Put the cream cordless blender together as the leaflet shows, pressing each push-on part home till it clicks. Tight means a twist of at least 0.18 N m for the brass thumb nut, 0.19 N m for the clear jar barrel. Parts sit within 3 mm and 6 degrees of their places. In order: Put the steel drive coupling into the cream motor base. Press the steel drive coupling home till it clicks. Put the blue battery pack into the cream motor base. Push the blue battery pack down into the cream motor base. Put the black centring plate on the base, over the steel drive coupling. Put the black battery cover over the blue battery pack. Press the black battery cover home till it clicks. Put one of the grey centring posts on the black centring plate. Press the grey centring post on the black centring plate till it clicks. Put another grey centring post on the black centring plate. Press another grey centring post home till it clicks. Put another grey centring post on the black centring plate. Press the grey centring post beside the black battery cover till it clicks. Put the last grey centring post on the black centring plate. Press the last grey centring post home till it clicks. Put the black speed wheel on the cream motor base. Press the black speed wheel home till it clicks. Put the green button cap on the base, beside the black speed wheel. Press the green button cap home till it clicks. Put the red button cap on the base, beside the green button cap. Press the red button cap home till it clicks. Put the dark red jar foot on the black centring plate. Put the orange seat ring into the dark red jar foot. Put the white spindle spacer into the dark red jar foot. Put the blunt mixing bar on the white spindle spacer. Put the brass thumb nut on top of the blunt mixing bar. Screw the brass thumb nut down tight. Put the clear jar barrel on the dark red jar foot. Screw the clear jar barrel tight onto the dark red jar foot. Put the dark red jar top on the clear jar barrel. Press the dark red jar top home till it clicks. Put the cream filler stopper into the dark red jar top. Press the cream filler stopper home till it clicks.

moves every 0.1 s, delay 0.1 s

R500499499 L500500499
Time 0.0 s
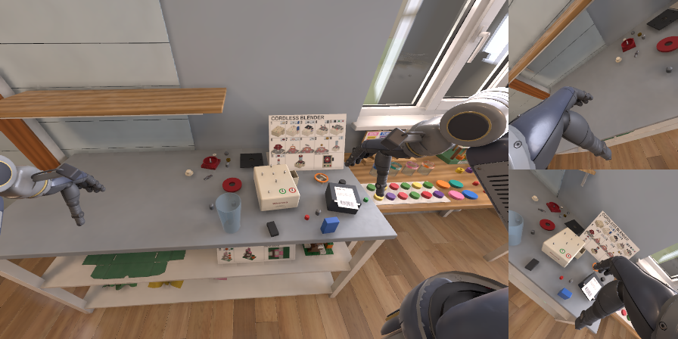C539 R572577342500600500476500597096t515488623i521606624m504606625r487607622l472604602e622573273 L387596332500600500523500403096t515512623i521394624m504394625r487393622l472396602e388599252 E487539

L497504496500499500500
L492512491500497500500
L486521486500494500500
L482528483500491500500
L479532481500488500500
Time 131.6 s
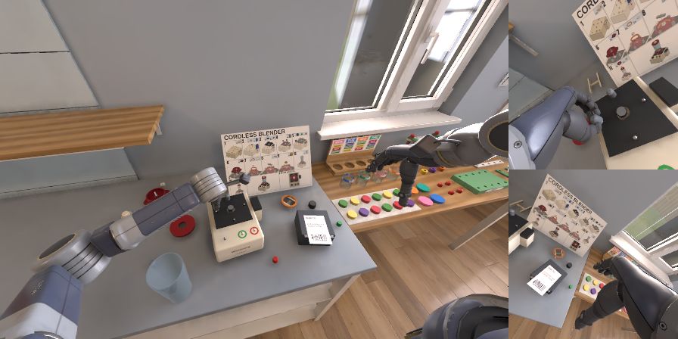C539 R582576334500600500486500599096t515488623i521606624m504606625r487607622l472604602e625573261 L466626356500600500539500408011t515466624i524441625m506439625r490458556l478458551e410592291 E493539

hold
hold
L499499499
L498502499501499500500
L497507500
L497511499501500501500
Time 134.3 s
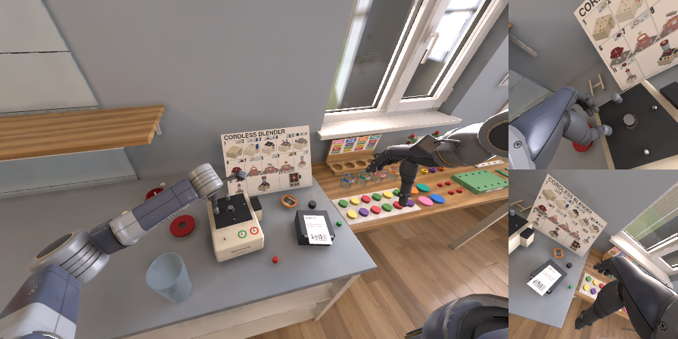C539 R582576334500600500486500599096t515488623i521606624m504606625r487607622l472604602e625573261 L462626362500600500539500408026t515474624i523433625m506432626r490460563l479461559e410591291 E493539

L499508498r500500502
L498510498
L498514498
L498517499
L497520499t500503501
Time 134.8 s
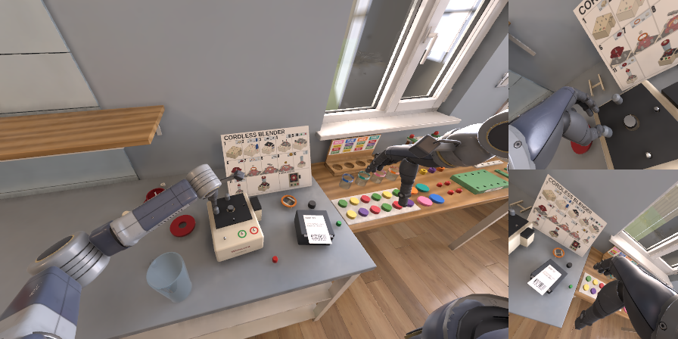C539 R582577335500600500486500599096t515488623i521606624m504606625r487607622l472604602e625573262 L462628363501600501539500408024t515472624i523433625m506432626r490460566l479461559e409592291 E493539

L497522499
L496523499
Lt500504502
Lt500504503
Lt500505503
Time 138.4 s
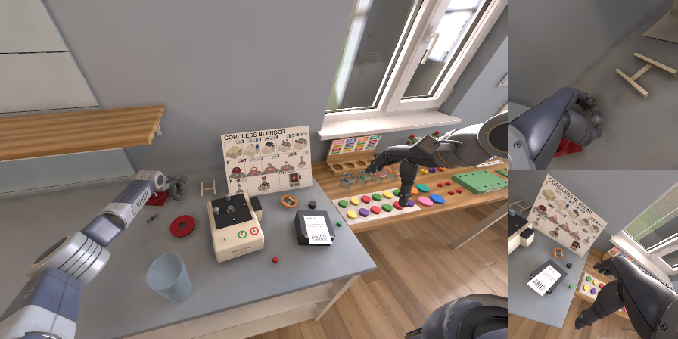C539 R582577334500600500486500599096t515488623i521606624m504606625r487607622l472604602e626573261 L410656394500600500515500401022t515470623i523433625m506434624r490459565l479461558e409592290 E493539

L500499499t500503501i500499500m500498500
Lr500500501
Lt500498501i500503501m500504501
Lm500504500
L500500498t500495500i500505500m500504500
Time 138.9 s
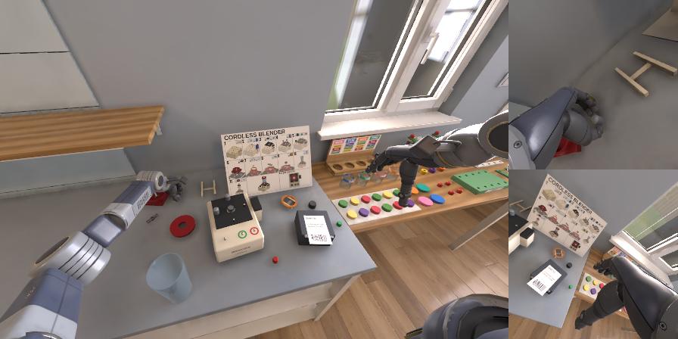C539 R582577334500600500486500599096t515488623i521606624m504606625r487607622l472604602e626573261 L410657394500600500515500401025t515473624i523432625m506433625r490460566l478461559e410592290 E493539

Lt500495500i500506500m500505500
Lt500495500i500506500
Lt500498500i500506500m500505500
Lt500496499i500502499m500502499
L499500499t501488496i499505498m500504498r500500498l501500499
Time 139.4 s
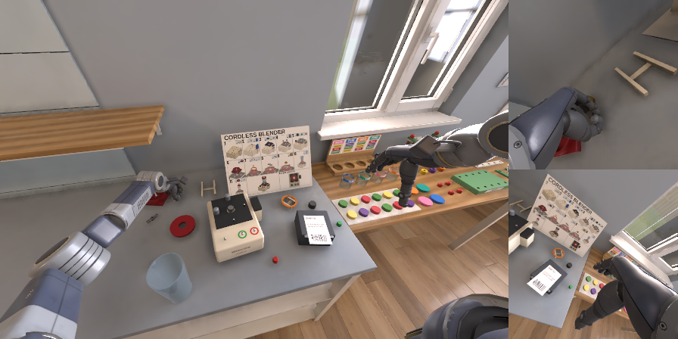C539 R582577334500600500486500599096t515488623i521606624m504606625r487607622l472604602e626573261 L410657394500600500515500401014t515469625i524440626m507439626r490460566l478461559e410592290 E493539

Lt502481493i499507497m499507496r500500497l501500497
Lt501480493i498509497m499508496
Li498510497m499510496r500500497l501500497
Lr500500497
Ll500500498
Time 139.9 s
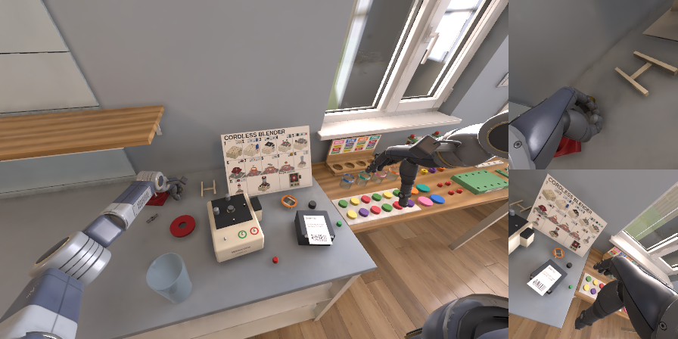C539 R582577334500600500486500599096t515488623i521606624m504606625r487607622l472604602e626573261 L410657394500600500515500401011t516466624i524440626m506439625r490460563l479461556e410592290 E493539

Lr500500497l500500498
hold
L500497498r500499497l500499498
L502485496
L506473493501499500500e484493493
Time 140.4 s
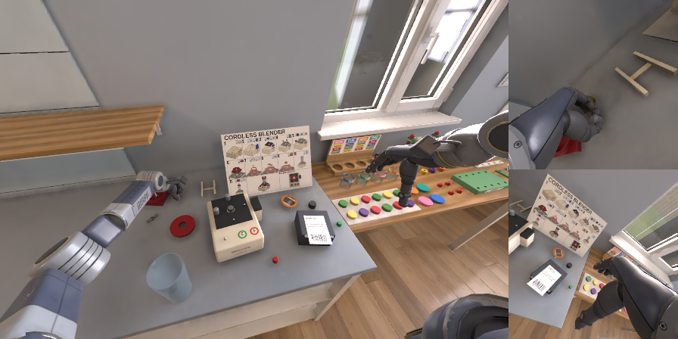C539 R582577334500600500486500599096t515488623i521606624m504606625r487607622l472604602e626573261 L410656394500600500515500401011t515466624i524440626m506440625r490459558l479460553e410592290 E493539

L518473483502498500500r500499498l500499499e478496485
L530479473504497500500e479505479
L539481470505496501500
L547480471506496501500r499499499l500499499
L553476476507495501500
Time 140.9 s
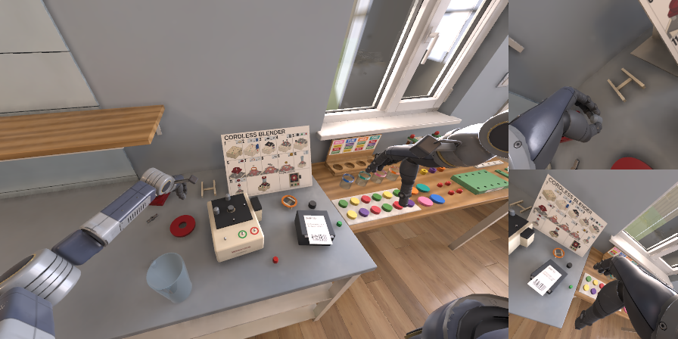C539 R582576334500600500486500599096t515488623i521606624m504606625r487607622l472604602e626573261 L425643383498600508520508402011t515466624i524440626m506440625r490458556l478459552e400593281 E493539

L554473483506494501500e511502510
L555471488503495501500e518493522
L555470491500495500500e526488529
L554470492497494499500e532484533
L555472492494495498500e538481534
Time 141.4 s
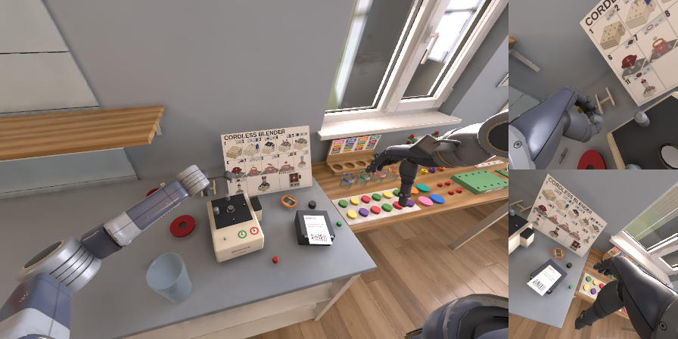C539 R582577334500600500486500599096t515488623i521606624m504606625r487607622l472604602e625573261 L455627376496599514530514406011t515466624i524440626m506440625r490458556l478458551e406593287 E493539

L556478489492495498500e543484530
L556487485492495497500e544488524
L550498482494496498500e538494516
L539508481497498499500e529501508
L525514484498499499500
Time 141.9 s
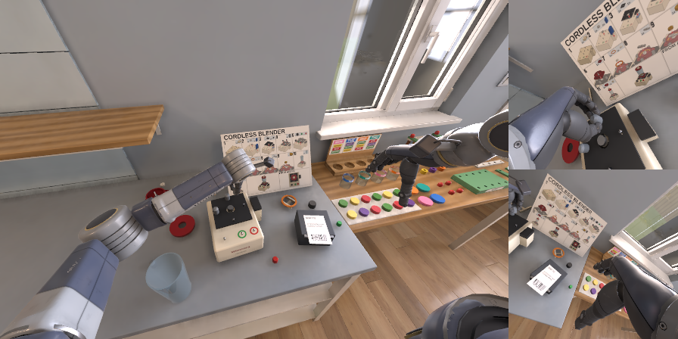C539 R582576334500600500486500599096t515488623i521606624m504606625r487607622l472604602e625573261 L485620369499600502538502408011t515466624i524440626m506440625r490458556l478458551e427585302 E493539

L512516490499499499500
L504513496
hold
L499500499
L499499499
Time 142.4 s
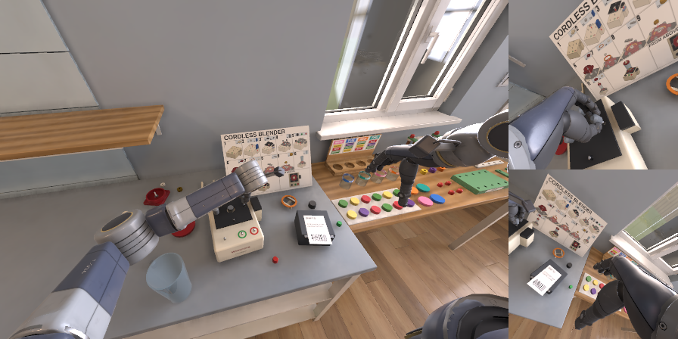C539 R582577334500600500486500599096t515488623i521606624m504606625r487607622l472604602e625573261 L491627365500600500539500408011t515466624i524440626m506440625r490458556l478458551e433588302 E493539

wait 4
L498499499
hold
hold
hold
L500505498501500501500
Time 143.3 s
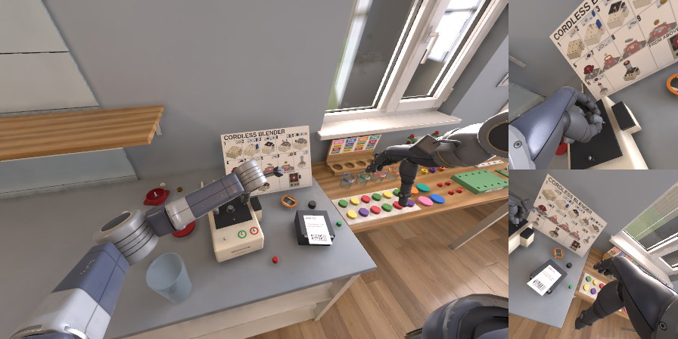C539 R582577334500600500486500599096t515488623i521606624m504606625r487607622l472604602e625573261 L490627365500600500539500408011t515466624i524440626m506440625r490458556l478458551e432589302 E493539

L501510497502500501500
L501510498
L499509499
L499507499
L499505498
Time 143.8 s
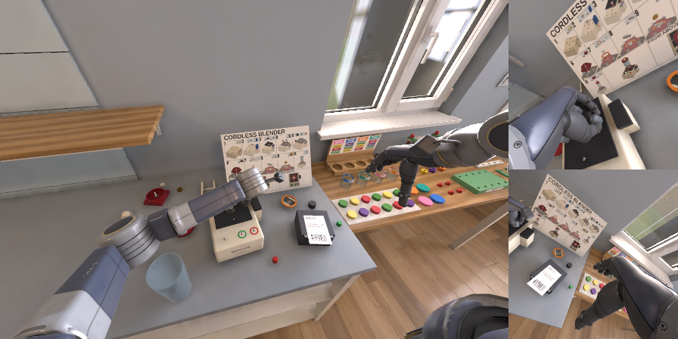C539 R582577334500600500486500599096t515488623i521606624m504606625r487607622l472604602e625573261 L491631365499600502539502408011t515466624i524440626m506440625r490458556l478458551e433591301 E493539

hold
Lt500482494i498510496r500499500
hold
hold
L499500499t500491497i499505498m500505498
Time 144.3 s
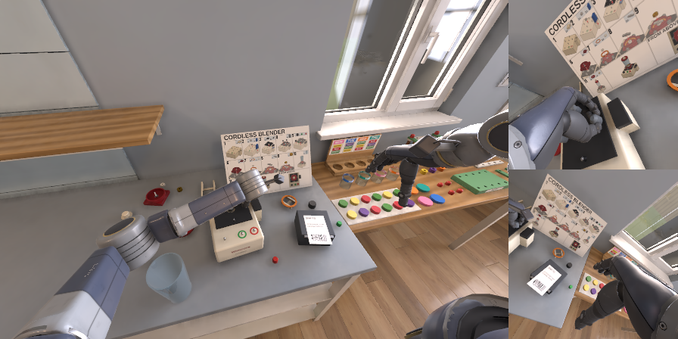C539 R582577334500600500486500599096t515488623i521606624m504606625r487607622l472604602e625573261 L491632365499600502539502408011t515466624i523441625m506439625r490457556l478458551e433592301 E493539

Lt501500500i500500501m500501500r500501500
Lt501501500i500498500m500498500
L499497499t500502500i500497500m500497500
L499493499t500503500i500496500m500496500
L500488499t500506500i500493500m500494500r500501502l500501501
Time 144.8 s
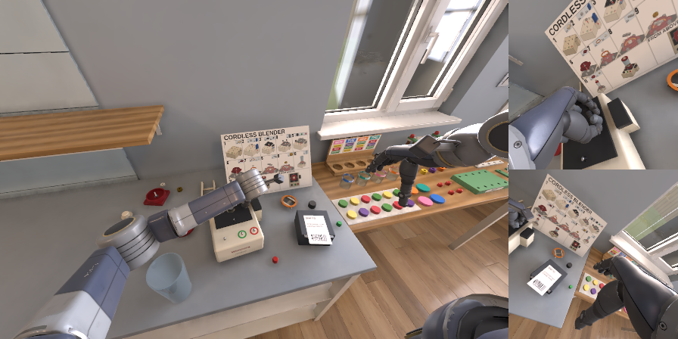C539 R582577334500600500486500599096t515488623i521606624m504606625r487607622l472604602e625573261 L490632365499600502539502408017t515469624i523438626m506437626r490458556l478458551e433592301 E493539

L499486500t500504500i500495500m500496500r500501506l501503503
L497487501r500500505l500501504e500491504
L495492505r500501503l500500504e499492503
L493498509499500500500i500501500r500500502l501501504
L492500510499500499500m501500500r500500502l501501504
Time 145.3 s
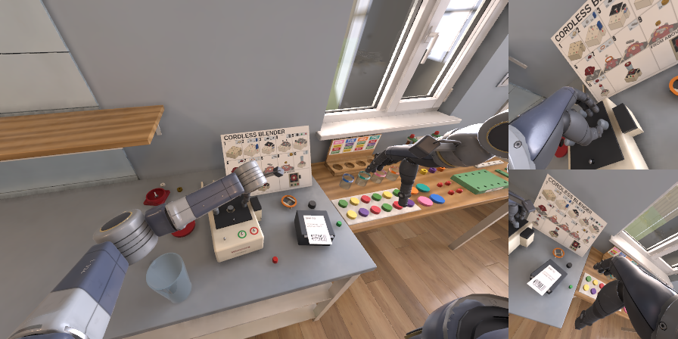C539 R582577334500600500486500599096t515488623i521606624m504606625r487607622l472604602e625573261 L489627367499600502539502408026t515473624i523432626m506432626r490459561l478459555e432588302 E493539

L493500509499500499500r500500502l501501503
L495502505r500500502
L498505501r500500502l500500501
L498507499r500500502
L498510498
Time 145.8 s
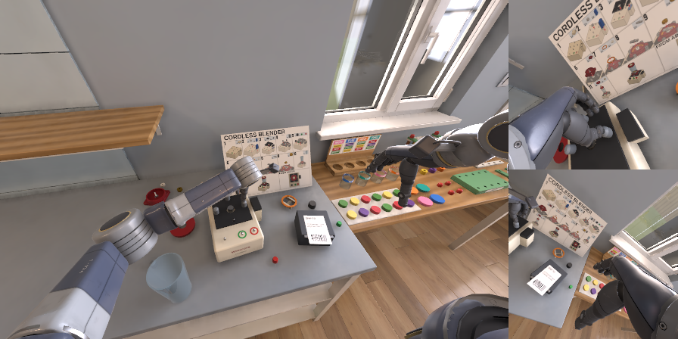C539 R582577334500600500486500599096t515488623i521606624m504606625r487607622l472604602e625573261 L487628371500600500539500408026t515473624i523433626m507432626r490459565l479461559e432588303 E493539

L497513499t500501500r500501501
L497516499
L497519499
L496521499t499503502
L496522499t500504502
